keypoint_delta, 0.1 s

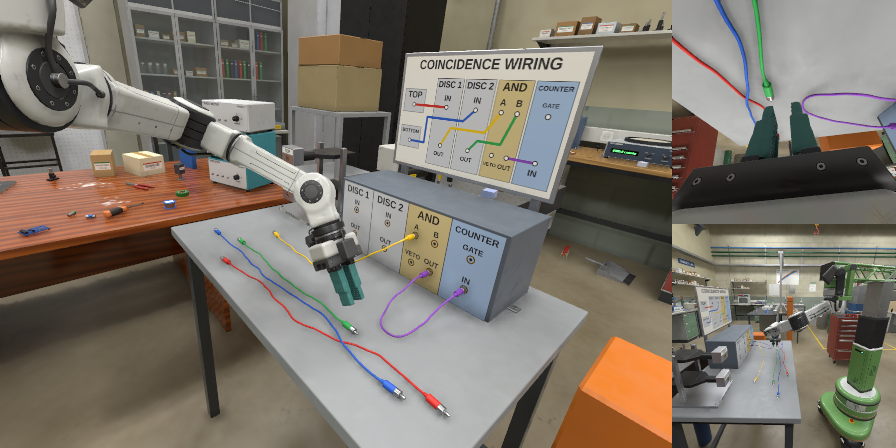R 52 394 567, 38 85 -37, 70 0 71, 20. Base. Camera 457, 2 39 92, 100 -5 0

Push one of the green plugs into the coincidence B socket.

R492509490492501496496501492 B500500500
